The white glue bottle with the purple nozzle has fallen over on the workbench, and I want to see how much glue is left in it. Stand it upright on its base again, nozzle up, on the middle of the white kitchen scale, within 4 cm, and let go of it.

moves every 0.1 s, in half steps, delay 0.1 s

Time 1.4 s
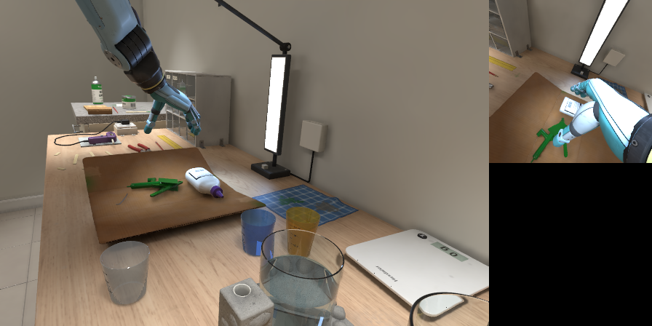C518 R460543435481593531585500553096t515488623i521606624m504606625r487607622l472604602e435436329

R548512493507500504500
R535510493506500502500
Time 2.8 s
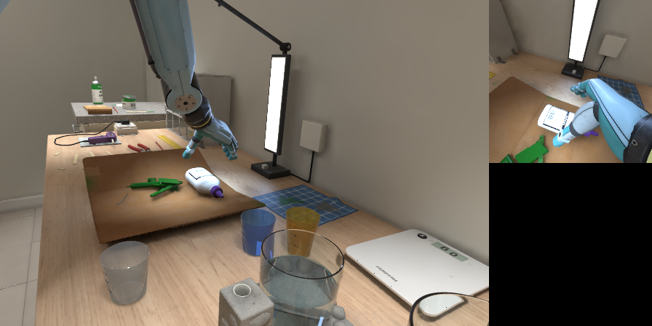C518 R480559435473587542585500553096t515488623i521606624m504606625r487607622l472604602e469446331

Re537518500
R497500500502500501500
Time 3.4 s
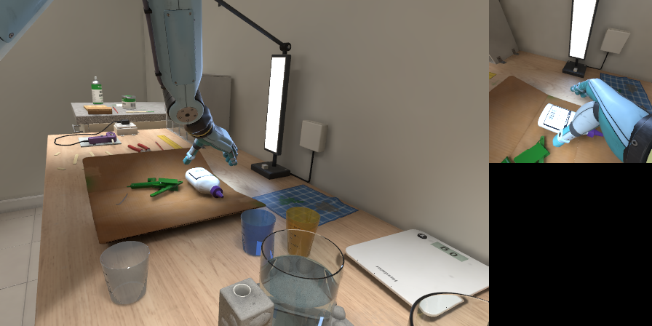C518 R479563436472586544585500553096t515489623i521604625m504605625r488605622l472603603e475449331

R485566506t500504501m500495500r500495500e575564526
R486560507t500504501i500495500m500495500r500495500e570564522
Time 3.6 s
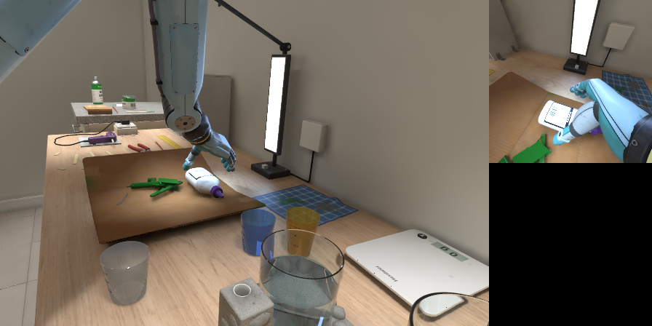C518 R478568436472586543585500553094t515492624i521601625m504602625r488602622l472602604e481455334

R489548507t500506500i500495500m500495500r500495500l500497502e561560517
R492538506i500495500m500495500r500495500l500496502e552554512
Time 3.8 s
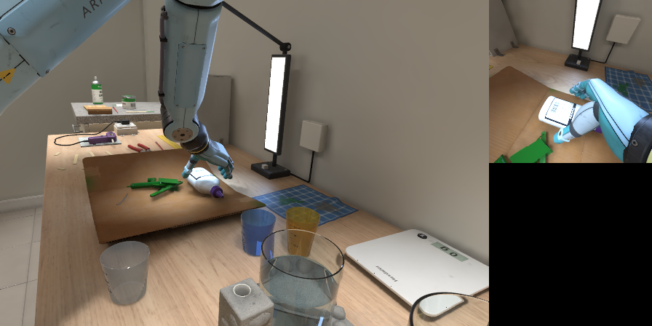C518 R477574437472586543585500553086t515496625i521597625m504598625r488598622l472600605e487460336

R496522505t500504500i500495500m500495500r500495500e537536505
Rt500505500i500495500m500495500r500495500e517518504
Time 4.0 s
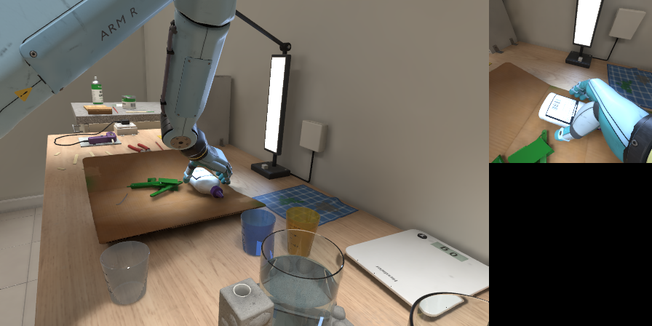C518 R477576438472586544585500553082t515498624i521594625m504596625r488596622l472598606e491464336

Rt500505500i500495500m500495500r500495500l501498501
Rt500505500i500495500m500495500r500495500
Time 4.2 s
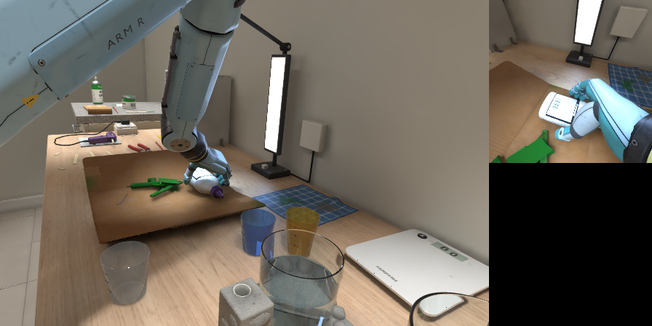C518 R477576438472586544585500553076t515501624i521591625m504593625r488593622l472597606e492465336

Rt500505500i500495500m500495500r500495500l500498501
Rt500505500i500495500m500495500r500495500l500496502
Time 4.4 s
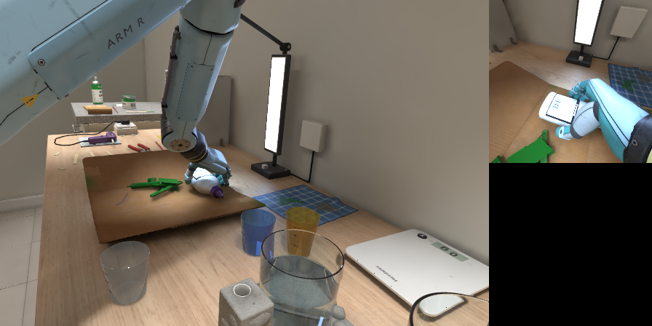C518 R477576438472586544585500553070t515504624i521588625m504590625r488590622l472596607e492465337

Ri500495500m500495500r500495500
Rt500504500i500495500m500495500r500495500l500496502
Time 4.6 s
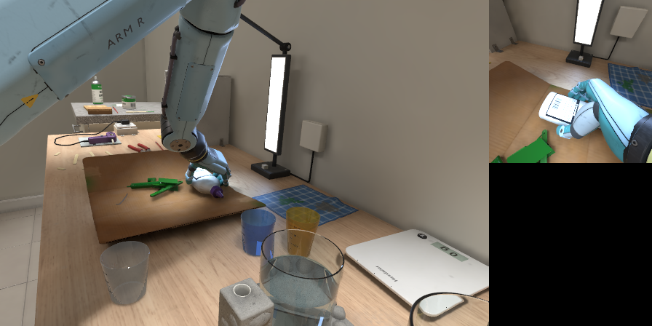C518 R477576438472586544585500553064t515507624i521585625m504587625r488587622l472593608e492465337

Rt500504500i500495500m500495500r500495500l500497501
Rt500499500i500501500m500495500r500495500l500496501
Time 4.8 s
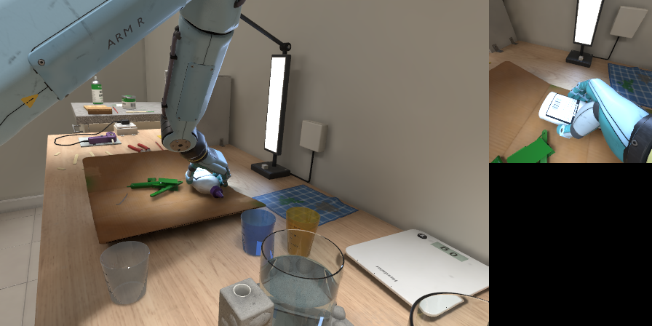C518 R477576438472586544585500553062t515507624i521584625m504584625r488584622l472590609e492465337

Rt500507500i500497500m500499500r500499500l500494500
Rt500516499i500493499m500498499r500499500l500493500
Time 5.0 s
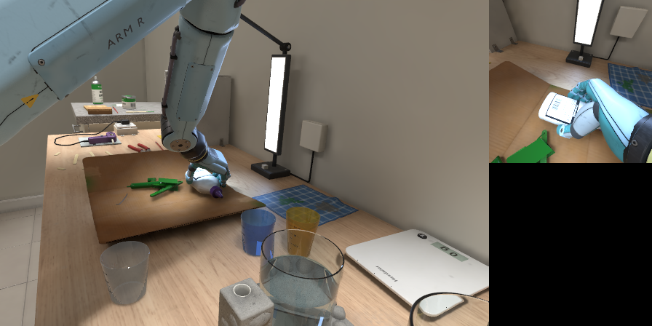C518 R477576438472586544585500553061t515507624i521583625m504584625r488583622l473585610e492465337

Rt501523498i500489499m500497499r500498500
Rm500495499
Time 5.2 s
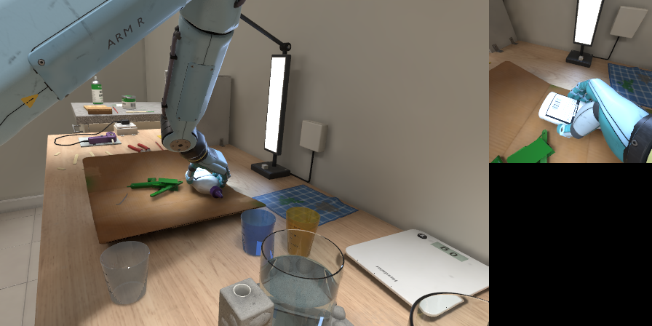C518 R477576438472586544585500553058t516510624i521583625m504584625r488583622l473582610e492465337

Rt501522497i500488499m500493499l500501500
R500496497
hold
R497494497
hold
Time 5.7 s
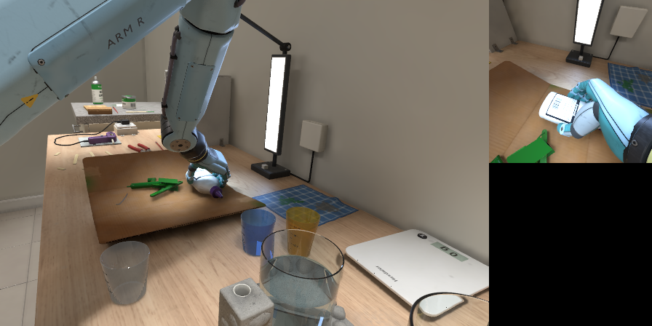C518 R477576438472586544585500553058t516510624i521583625m504584625r487583622l473583610e492465336

hold
hold
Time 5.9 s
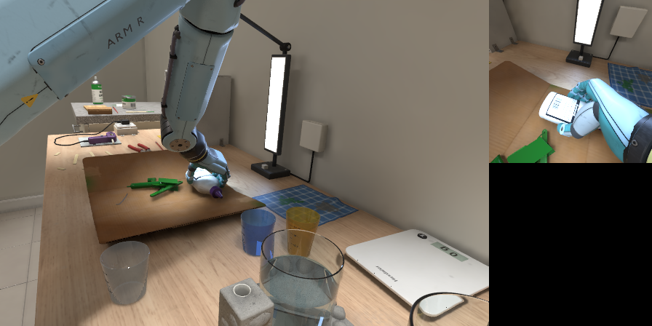C518 R476576438472586544585500553058t516510624i521583625m504584625r487583622l473583610e491465336

R498480499e503496490
R500462497e508490478
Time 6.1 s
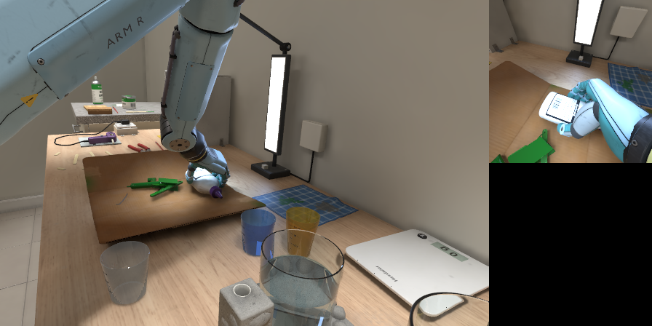C518 R476575438472586544585500553058t516510624i521583625m504584625r487583622l473583610e492464336

R501444498e511484465
R501430498t500520497e501472462
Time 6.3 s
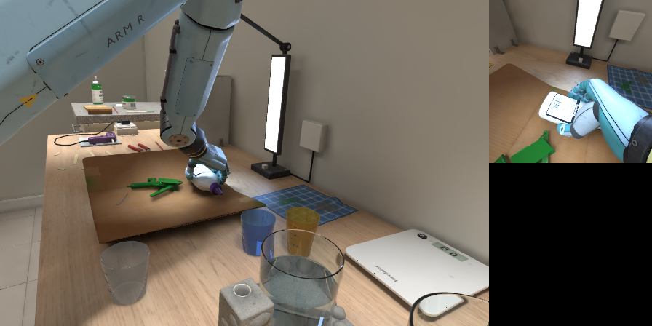C518 R477571437472586544585500553058t516510624i521583625m504584625r487583622l473583610e493463333

R498422499e481458463
R497424497e466450469
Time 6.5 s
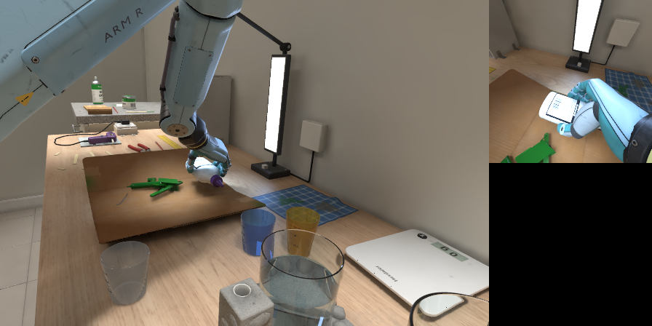C518 R477563438472586544585500553058t515510624i521583625m504584625r487583622l473583610e492460330

R497446497
hold
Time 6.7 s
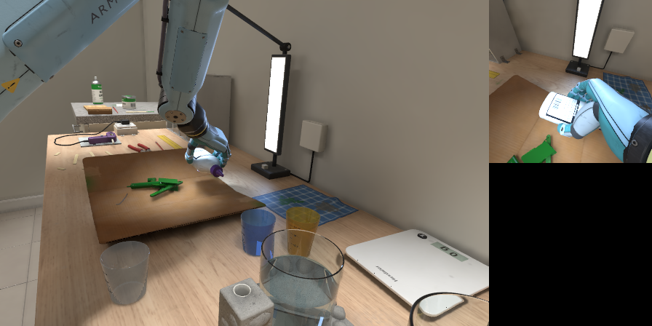C518 R476559437472586544585500553058t515510624i521583625m504584625r487583622l473583610e489456327

hold
hold
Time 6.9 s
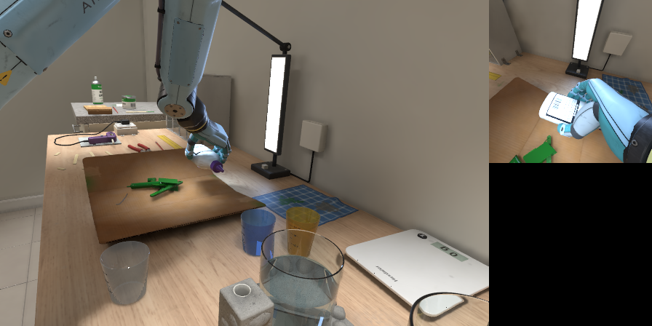C518 R477558437472586544585500553058t515510624i521583625m504584625r487583622l473583610e488455327

R517472486490502494500
R537444474479504490500e438444474
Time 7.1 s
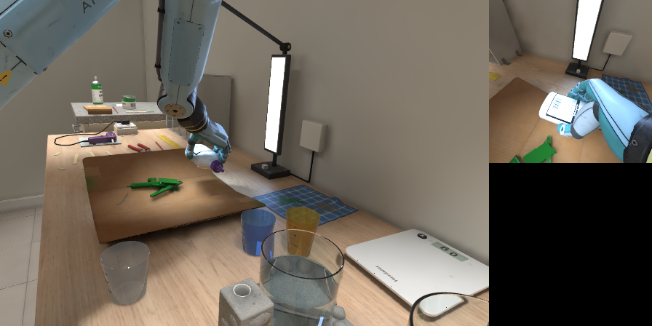C518 R479556436474588541585500553058t515510624i521583625m504584625r487583622l473583610e487454327

R553416461470504486500e435436456
R564408455464504483500e456448450
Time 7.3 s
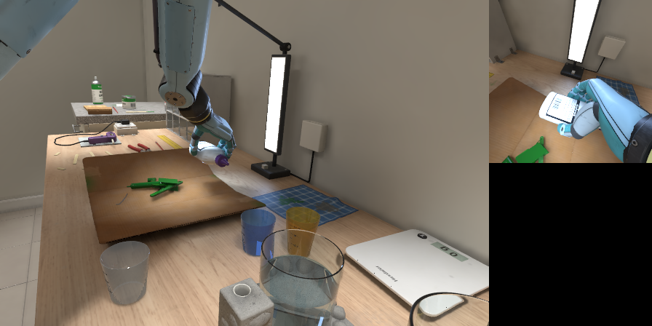C518 R483551434478591535586501551058t515510624i521583625m504584625r487583622l473583610e480448323

R572412445463504482500e476464451
R579422441460506482500e492478457
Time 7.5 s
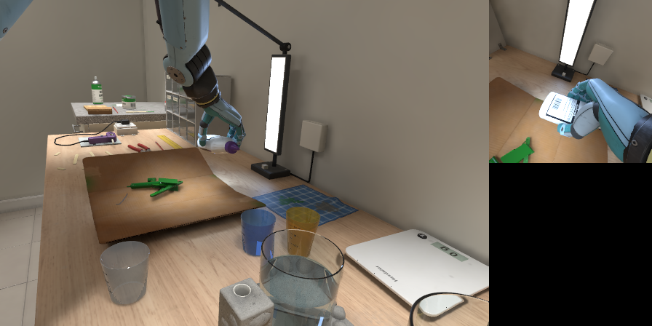C518 R489543429483595525587502550058t515510624i521583625m504584625r487583622l473583610e478444318

R584438434460506482500e503488466
R591450432459504484500
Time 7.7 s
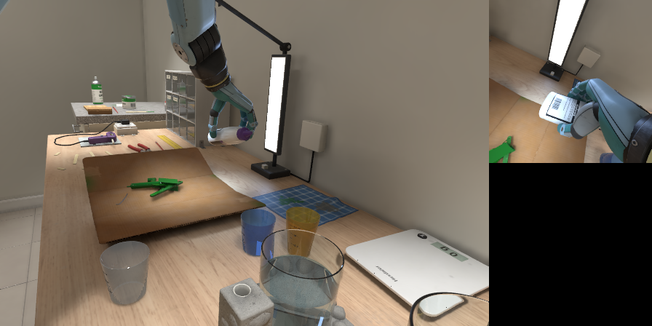C518 R499536421490599510588504547058t515510624i521583625m504584625r487583622l473583610e478443315

R596466429460504482500
R599480429460504482500
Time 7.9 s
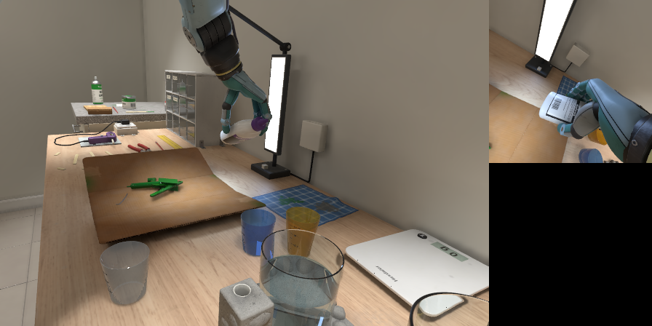C518 R508534414496600498589505546058t515510624i521583625m504584625r487583622l473583610e478442313

R600490427460506482500
R600496427460506482500e520514504
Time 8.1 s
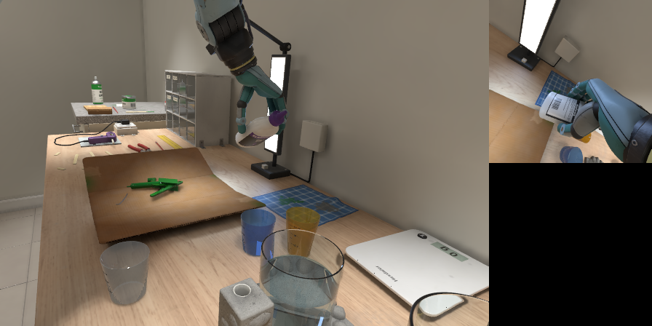C518 R518533407501599486590506543058t515510624i521583625m504584625r487583622l473583610e479443313

R600498427461506481500e523516506
R602498429461506481500e525518508
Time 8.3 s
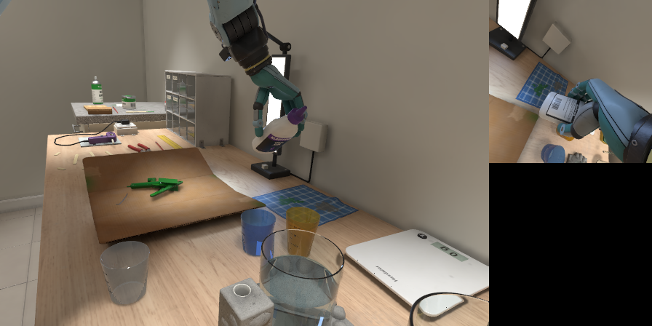C518 R525533402504597477591506542058t515510624i521583625m504584625r487583622l473583610e482444313

R600498427461506481500e524518512
R600498427460506482500e524520515
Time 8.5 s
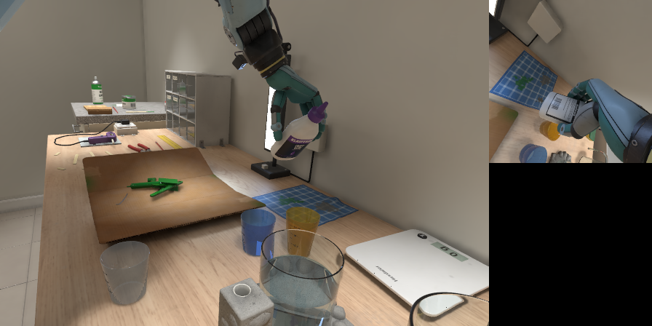C518 R534534395509593465592506539058t515510624i521583625m504584625r487583622l473583610e484446314

R600498427460504479500e526522516
R600500427460504479500
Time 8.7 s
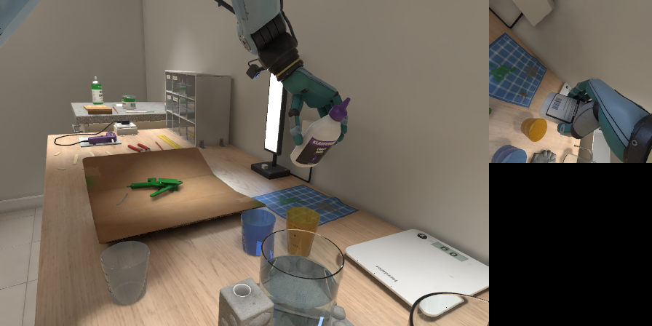C518 R544533388514587454593505537058t515510624i521583625m504584625r487583622l473583610e486447315

R600504427461506481500
R600508427460506482500
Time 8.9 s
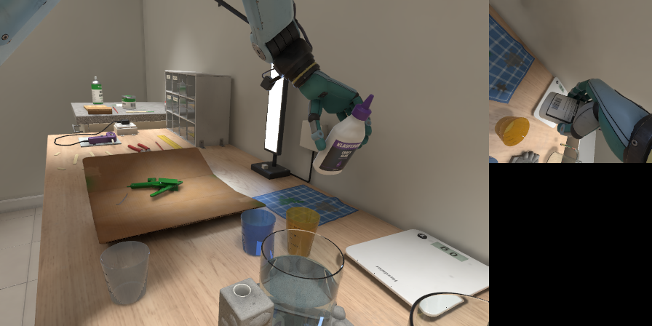C518 R556534379518578440594504534058t516510624i521583625m504583625r487583622l473583610e488450317

R599518429460506482500
R598530430461504481500e542548525
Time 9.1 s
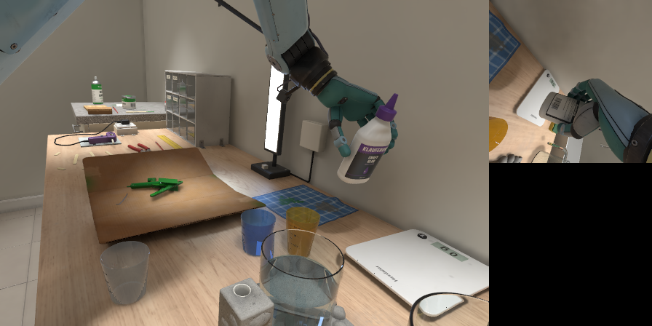C518 R565535372521569431595503532058t516510624i521583625m504583625r488583622l473583610e491453319

R592550434461504481500e550560531
R583568439463504482500e551568535
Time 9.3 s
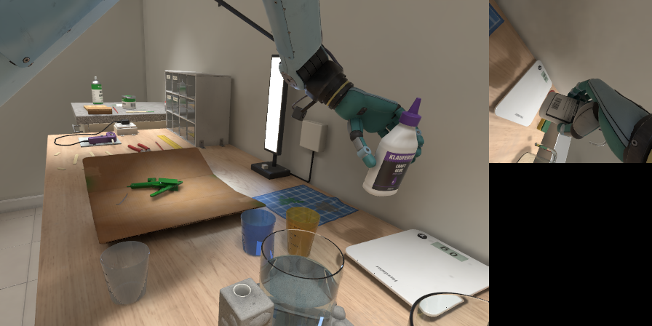C518 R571539368523562425595502531058t516510624i521583625m504583625r488583622l473583610e496458321

R564580452473504488500e547566531
R546586463485502493500e542558522
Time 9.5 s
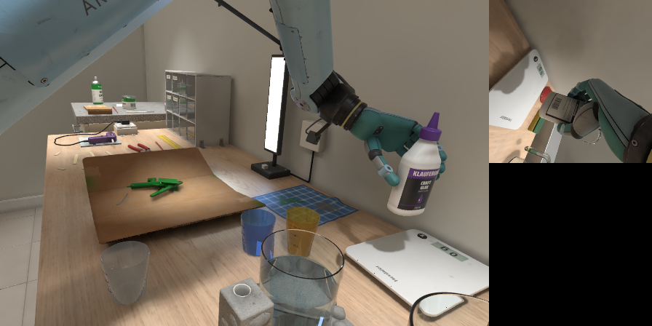C518 R578546362524553419596501529058t516510624i521583625m504583625r488583622l473583610e500464324

R531580476495500496500e535548514
R517568486e528540510
